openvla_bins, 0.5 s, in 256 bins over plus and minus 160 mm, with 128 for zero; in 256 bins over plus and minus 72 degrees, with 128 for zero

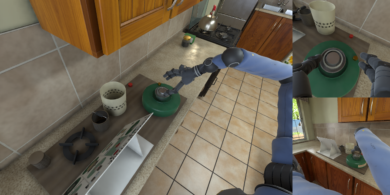R 127 -79 865, -75 32 59, 12 -80 59, 112, tips 0 -68 177, 15 66 178, -15 66 178. Camera 739, 8 -66 -75

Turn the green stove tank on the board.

113 148 124 128 127 124 187 128 128 128 128 128 128 128 128 128
